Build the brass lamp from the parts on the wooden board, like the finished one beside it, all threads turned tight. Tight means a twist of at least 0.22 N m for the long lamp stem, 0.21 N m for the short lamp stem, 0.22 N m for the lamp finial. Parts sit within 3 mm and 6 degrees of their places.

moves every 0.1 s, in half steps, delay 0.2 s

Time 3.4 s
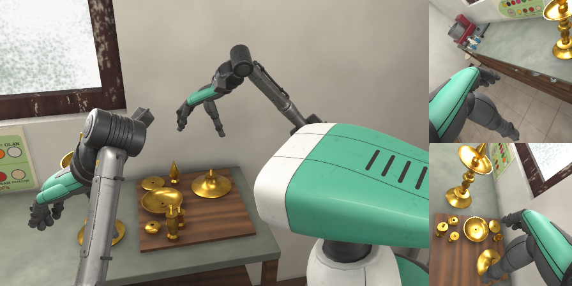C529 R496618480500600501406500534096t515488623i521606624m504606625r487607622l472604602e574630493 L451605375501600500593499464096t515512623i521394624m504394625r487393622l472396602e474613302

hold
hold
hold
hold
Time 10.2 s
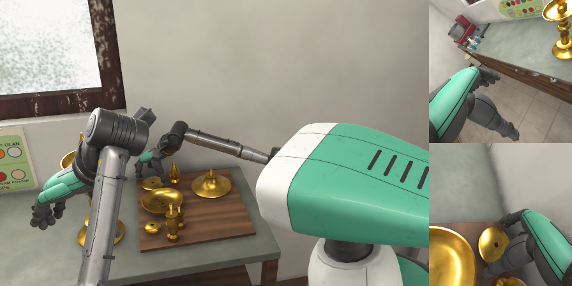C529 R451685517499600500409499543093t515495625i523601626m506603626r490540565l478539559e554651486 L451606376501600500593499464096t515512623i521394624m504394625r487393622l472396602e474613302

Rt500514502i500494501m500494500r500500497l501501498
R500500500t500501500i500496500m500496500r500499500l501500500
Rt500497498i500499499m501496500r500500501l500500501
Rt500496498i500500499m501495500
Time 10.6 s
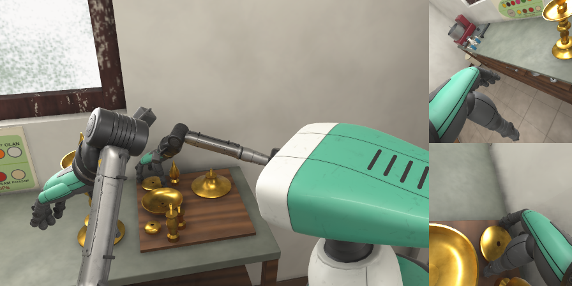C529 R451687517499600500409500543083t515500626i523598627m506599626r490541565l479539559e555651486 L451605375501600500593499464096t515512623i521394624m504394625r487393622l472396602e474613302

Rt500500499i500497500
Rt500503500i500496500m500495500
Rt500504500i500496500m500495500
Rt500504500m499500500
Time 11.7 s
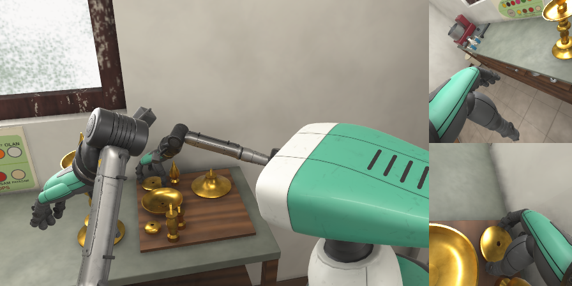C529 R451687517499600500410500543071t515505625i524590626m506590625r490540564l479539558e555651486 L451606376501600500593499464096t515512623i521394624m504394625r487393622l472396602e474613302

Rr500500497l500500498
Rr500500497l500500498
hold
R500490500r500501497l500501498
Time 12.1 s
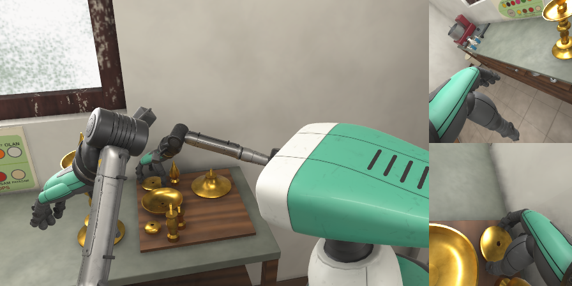C529 R451687517499600500410500543070t515505625i523590625m507590625r490540560l479539555e555651486 L451606376501600500593499464096t515512623i521394624m504394625r487393622l472396602e474613302

R500474500e498484504
R500450500500500500500
R502426498r499501499l500501499
R506408495
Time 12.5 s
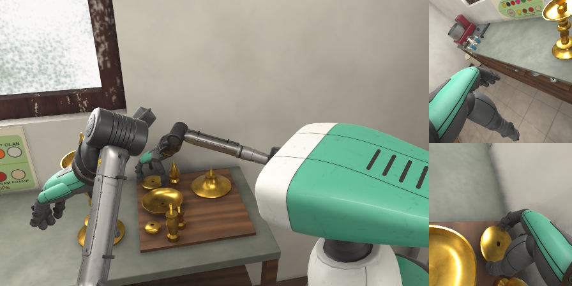C529 R451685517500600500410500543070t515505625i523590626m507590625r491541558l479540552e554651486 L451606376501600500593499464096t515512623i521394624m504394625r487393622l472396602e474613302

R510398497
R530402497500498500500r500501499l500501499
R556416497500496500500
R580436497500496500500
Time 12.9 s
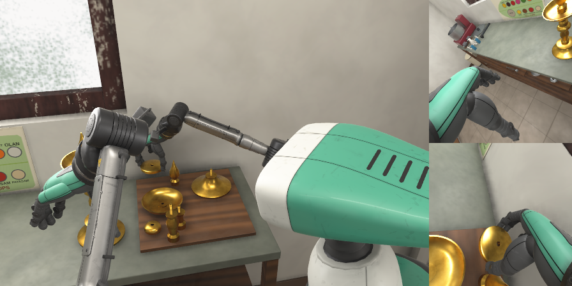C529 R453665517500600500409500542070t515505625i523590626m507590625r490542557l478541551e554643487 L451606376501600500593499464096t515512623i521394624m504394625r487393622l472396602e474613302

R596458495500494500500
R602476493500494498500e600488523
R604482493498494498500e608482516
R596494493498494498500e603478509
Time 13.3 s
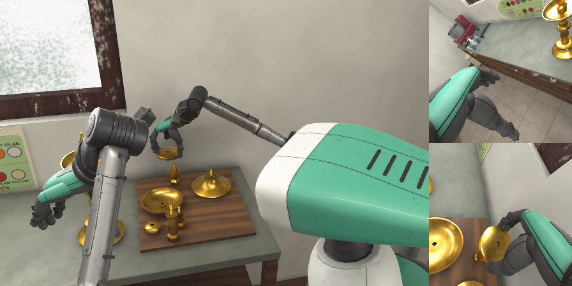C529 R469656516499600501408499539070t515505625i523590626m507590625r490543556l478542551e565642491 L451606376501600500593499464096t515512623i521394624m504394625r487393622l472396602e474613302

R580510495498494498500
R554526495
R526530498
R510524499500498500500
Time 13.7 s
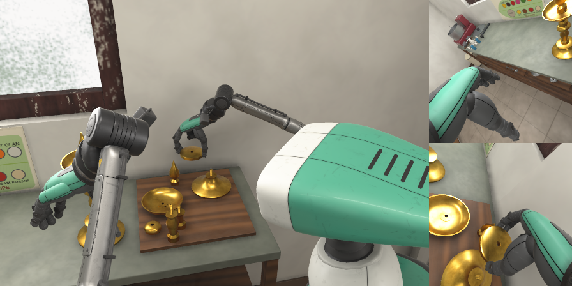C529 R487657515500600500407500536070t515505625i523590626m507590625r490543556l478542551e586637494 L451605376501600500593499464096t515512623i521394624m504394625r487393622l472396602e474613302

hold
R502500500500500500500
hold
hold
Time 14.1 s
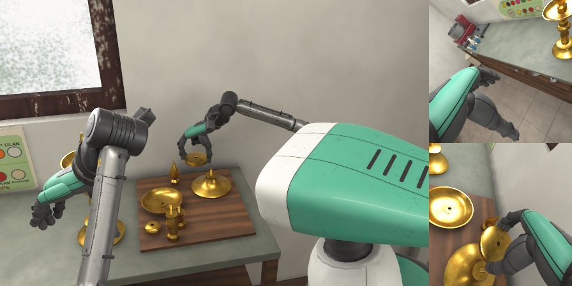C529 R489661515500600500406500535070t515505625i523590626m507590625r490543556l478542551e592636493 L451606376501600500593499464096t515512623i521394624m504394625r487393622l472396602e474613302

R516500497
R534506495
R552512495
R556516495
R542520496
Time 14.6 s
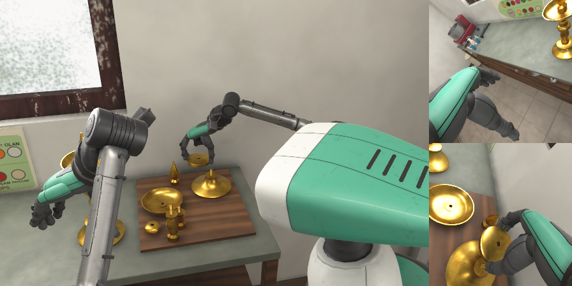C529 R492662515500600500406500535070t515505625i523590626m507590625r490543556l478542551e596634493 L451606376501600500593499464096t515512623i521394624m504394625r487393622l472396602e474613302

R522522496
R508514497
hold
hold
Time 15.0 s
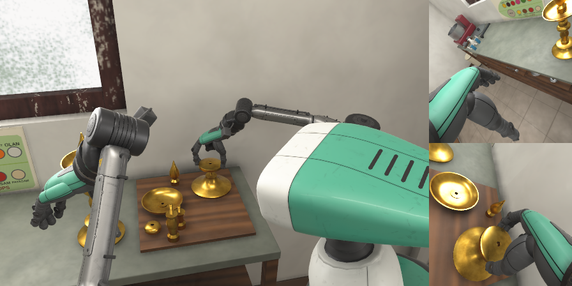C529 R500668514500600500406500535070t515505625i523590626m507590625r490543556l478542551e606627490 L451606376501600500593499464096t515512623i521394624m504394625r487393622l472396602e474613302

hold
R502496500t499524498i500488500m499487498
R500502500
R500504500
R500504498
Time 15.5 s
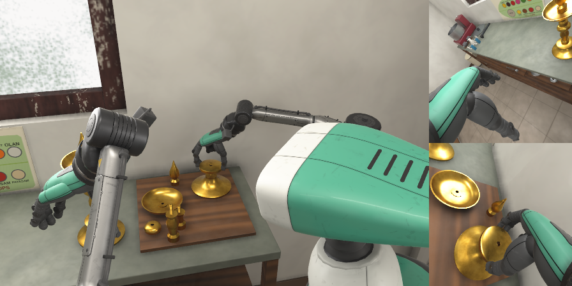C529 R500668514500600500406500535070t515505625i524590626m506590625r490543556l478542551e606627490 L451606376501600500593499464096t515512623i521394624m504394625r487393622l472396602e474613302

R502504498
R502506498t502524498
R502506500
R500506500
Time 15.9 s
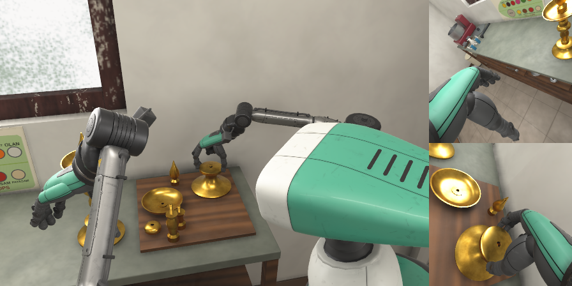C529 R500671514501600500406501535070t514505625i524590626m506590625r490543556l478542551e606627490 L451606376501600500593499464096t515512623i521394624m504394625r487393622l472396602e474613302

R500506500
R500506498
R502506498
R502506498
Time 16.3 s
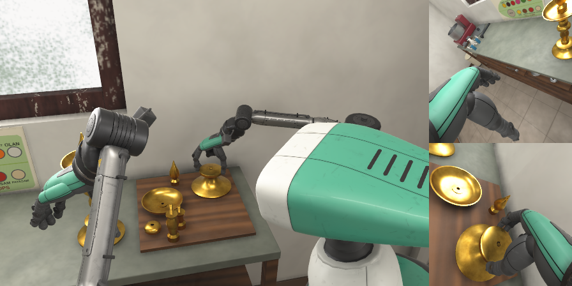C529 R500673514500600500406501535070t515505625i524590626m506590625r490543556l478542551e606627490 L451606376501600500593499464096t515512623i521394624m504394625r487393622l472396602e474613302

R502506500
R500504500
R500502500
R500502498
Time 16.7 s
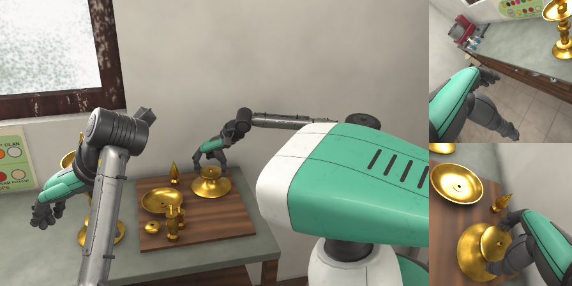C529 R500675514501600500406501535070t515505625i524590626m506590625r490543556l478542551e606627490 L451606376501600500593499464096t515512623i521394624m504394625r487393622l472396602e474613302

R502502498
R502502498
R502506500
R500496500500500500500
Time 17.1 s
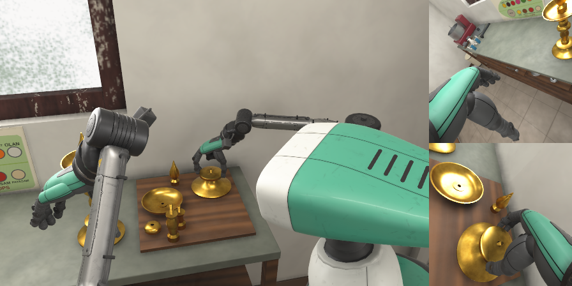C529 R500675514500600500406500535070t515505625i524590625m506589625r490543556l478542551e606627490 L451605375501600500593500464096t515512623i521394624m504394625r487393622l472396602e474613302

hold
hold
hold
hold
hold
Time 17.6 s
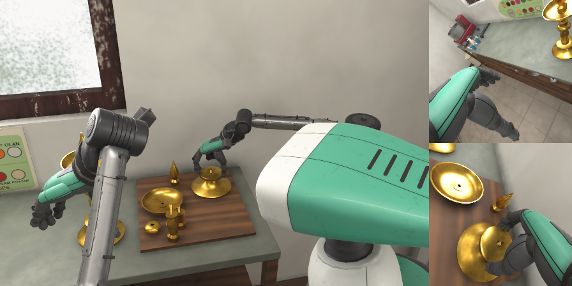C529 R500675514500600500406500535070t515505625i524590625m506589625r490543556l478542551e606627489 L451606376501600500593499464096t515512623i521394624m504394625r487393622l472396602e474613302

R500500500t501516499i499493500m500492499
Rt500504500i500498500m500498500
Rt500499500i500501500m500501500
Rt500499500i500502500m500501500
Rt500499500i500502500m500502500
Rt500498500i500503500m500503500
Rt500494500i500506500m500506500r500499502l500499501
Rr500497503l501497503
Rr500499506l501498505
Rr500499504l500499503
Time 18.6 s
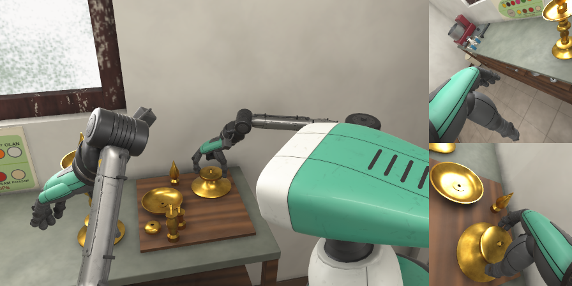C529 R500675514500600500406500535080t515499624i524595625m506594625r490542557l478541551e606627490 L451606376501600500593499464096t515512623i521394624m504394625r487393622l472396602e474613302

R500494496t500498500i500502500m500502500l500500502
R497480492r500500502l500500502
R492470481500504500500t500501500i500499500m500499500r500500502
R482468455500508500500r500500502l501500502
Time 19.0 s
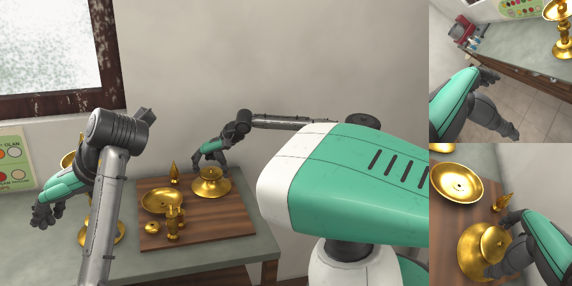C529 R500675514500600500406500535088t515495624i524598625m506598625r490540562l478539556e606627490 L451606376501600500593499464096t515512623i521394624m504394625r487393622l472396602e474613302

R470472430500512500500t500504500i500497500m500496500r500500503l501500503
R462474413500514500500t500505501r500500502l501500502
R457474405500516500500t500501500m500499500l500500501
R457472401500516500500t500504500i500495500m500496500
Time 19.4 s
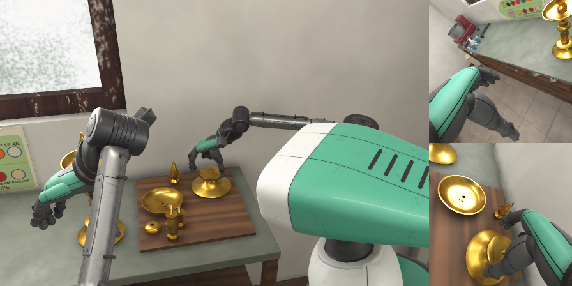C529 R496668503500600500409500541083t515498624i524596625m506595625r490540565l479539559e602631491 L451605375500600500593500464096t515512623i521394624m504394625r487393622l472396602e474613302

R457472401500516500500t500505500i500497500m500497500
R457472403500516500500t500499500i500499500m500499500e402544505
R457474401500516500500t500503500i500496500m500495500
R457474401500516500500
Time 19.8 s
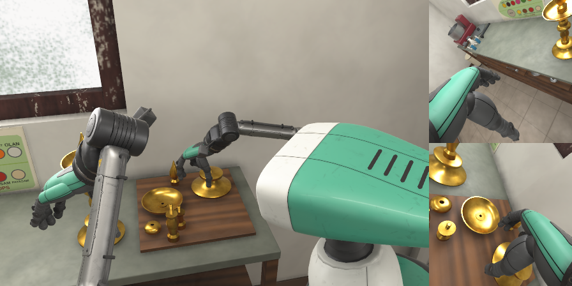C529 R488663486500600500413500550075t515502625i524592625m506592625r490540566l479539559e590638493 L451605376500600500593500464096t515512623i521394624m504394625r487393622l472396602e474613302

R459474405500514500500t500507500i500495500m500495500
R464476415500512498500t500504500i500495500m500495500
R469480426500512498500t500503500i500495500m500495500e411498474
R477486446500508500500t500503500i500496500e440484481
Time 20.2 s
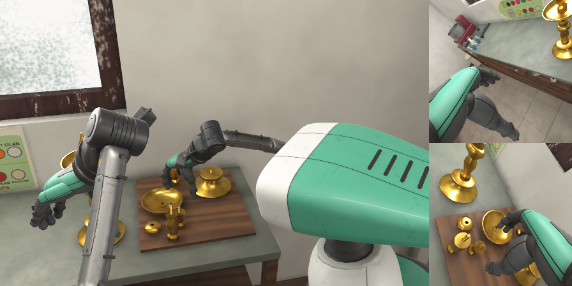C529 R479657464499600500420500560066t515506625i524588625m506587625r490540566l479539559e562646490 L451606376500600500593499464096t515512623i521394624m504394625r487393622l472396602e474613302

R485490465500506500500t500503500e467480491
R495494484t500503500i500498500m500498500
Rt500499500i500499500m500499500
Rt500502500i500499500m500499500
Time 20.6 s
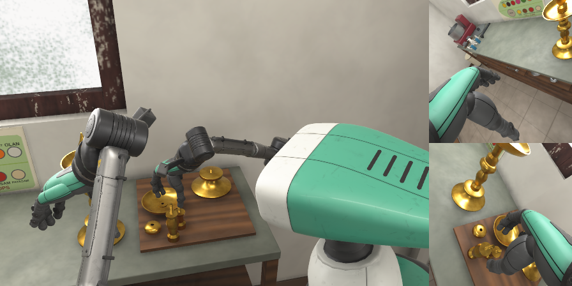C529 R474655454500600500424500565058t515510625i524583625m506583625r490540566l479539559e553643487 L451606375501600500593499464096t515512623i521394624m504394625r487393622l472396602e474613302

Rt500501500m500501500
hold
hold
R502512500500500502500
R504530502
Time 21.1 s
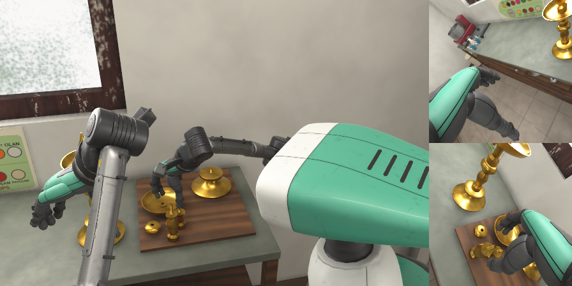C529 R474655454500600500424500565056t515511625i524582625m506582625r490540566l479539559e553643487 L451606375501600500593499464096t515512623i521394624m504394625r487393622l472396602e474613302

R504552502500500502500
R502564502i500499500m500499500
R502564500t500503500i500498500
R502554500t500500499i500499500
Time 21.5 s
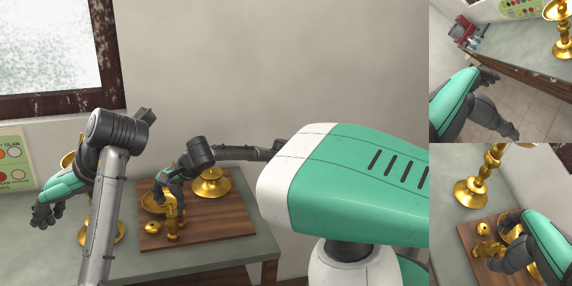C529 R475664454499600500424499565056t515511625i524582625m506582625r490540566l479539559e557647488 L451606376501600500593499464096t515512623i521394624m504394625r487393622l472396602e474613302

R500544500t500504500i500496500m500495500
R500536500t500504500i500498500m500498500
R500522500t500501500i500499500
R500508500t500501500i500499500m500499500
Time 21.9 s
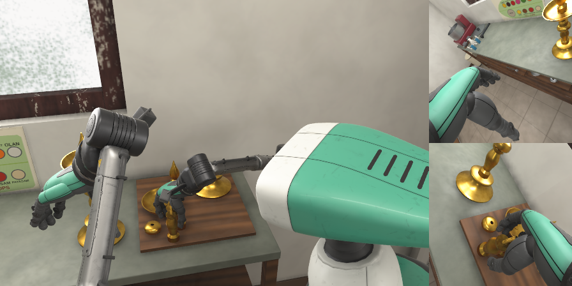C529 R475673454499600500424500565050t515514624i524579625m506579625r490540566l479539559e559649488 L451605375501600500593499464096t515512623i521394624m504394625r487393622l472396602e474613302

Rt500509499i500494499m500494499r500500499l500500499
Rt500503500i500497500m500497500r500500501l501500500
Rt500504500i500495500m500496500r500500501
Rt500503500i500496500m500496500l500500501
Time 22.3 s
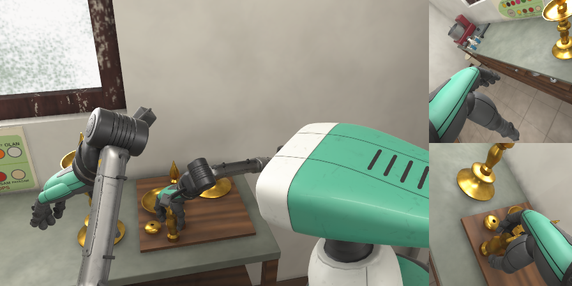C529 R475675454499600500424499565040t515520624i524574625m506575625r490540565l479539559e560650488 L451605375501600500593500464096t515512623i521394624m504394625r487393622l472396602e474613302

Ri500495500m500496500
Rt500503500i500496500m500496500
Rt500499500i500496500m500496500
Rt500498500i500495500m500496500
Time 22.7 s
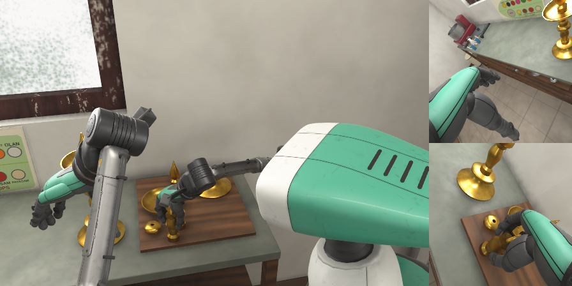C529 R475675454499600500424500565034t515522624i524570625m506571625r490540566l479539560e560650488 L451606376501600500593499464096t515512623i521394624m504394625r487393622l472396602e474613302

Ri500501500m500496500
Rt500507499i500498499m500498499r500500499l500500499
Rt501514497i499495498m500496498r500500497l501500497
Rt501511498i499496499m500497498
Rt501511498i499495499m500496498r500500497l501501497
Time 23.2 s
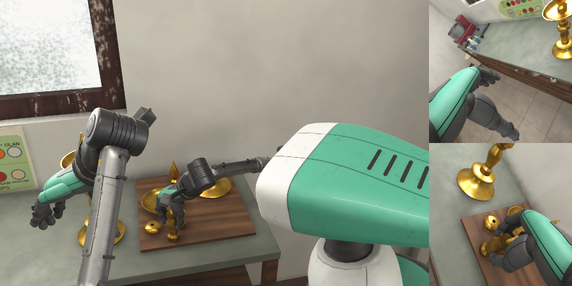C529 R475675454499600500424500565030t515522624i524567625m506568625r490540566l478539559e560650488 L451606376501600500593499464096t515512623i521394624m504394625r487393622l472396602e474613302

Rt501512498i499494499m500494498r500500497l501501497
Rt501514497i499493498r500500497
Rr500500497l500500498
Rt501515497i499492498m500492498r500500497l500500498
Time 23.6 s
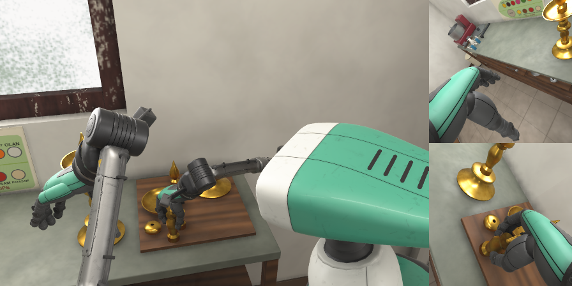C529 R475675454499600500424499565029t515524624i523567625m506568624r490540562l479540555e560650488 L451605376501600500593499464096t515512623i521394624m504394625r487393622l472396602e474613302

R502486498l500500498
R502468498r500501498l500501498e494484503
R500438500
R500410500t501518495i499491498m500491497r499501498l500501499
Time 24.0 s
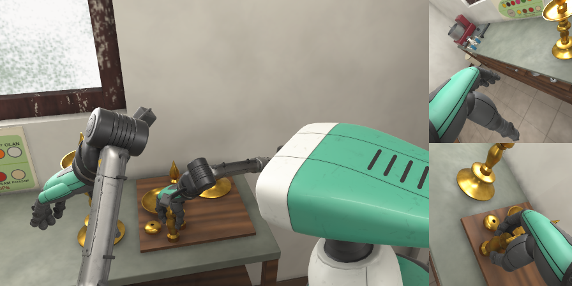C529 R475675454499600500424500565028t515524624i523567625m506568625r491540559l479540553e560650488 L451606376501600500593499464096t515512623i521394624m504394625r487393622l472396602e474613302

R505394506500504500500t501520494i499490497m500490496r499501499l500501499e476458498
R509390515500512500500t501522494i499489497m499489496e484436503
R517412535500522500500r500502499e505430510
R525446550500532500500e521442512
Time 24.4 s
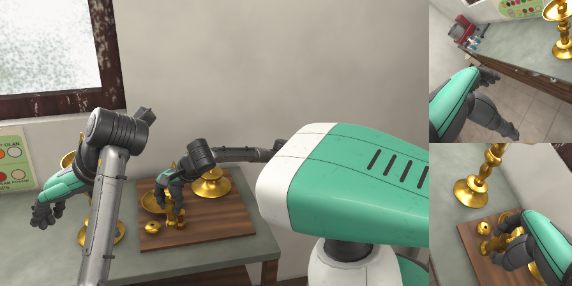C529 R475657455499600500425500566027t515524624i524566625m506567625r490541557l478541551e555640488 L451605376501600500593499464096t515512623i521394624m504394625r487393622l472396602e474613302

R530478562500538500500e533456513
R530494564500540500500e535464511
R530500562500540500500e535470509
R529500560500540500500e531480507
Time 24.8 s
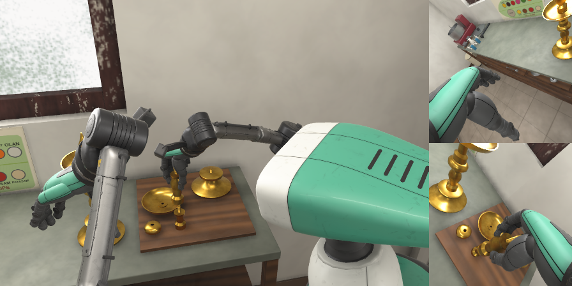C529 R479648464499600500439500580027t515524624i524566625m505567625r490543556l478542551e559632490 L451606376501600500593499464096t515512623i521394624m504394625r487393622l472396602e474613302

R531502559500540500500e527488506
R530502562500540500500e522488504
R530502562502540500500e522486504
R529502560502540498500e524480504
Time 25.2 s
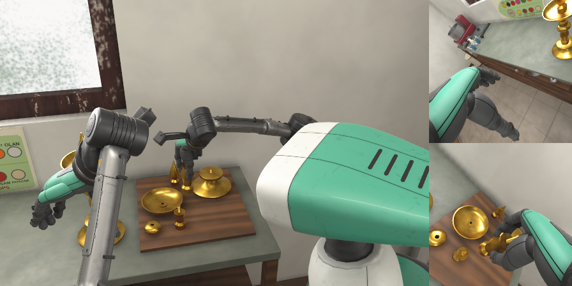C529 R485649476499600499464500593027t515524624i524566625m505567625r490543556l478542551e566628492 L451606376501600500593499464096t515512623i521394624m504394625r487393622l472396602e474613302

R531500559500540498500e524474502
R529500560500540500500e520472500
R529502560500540500500e518474500
R529502560500540500500e516474499 Le500500498
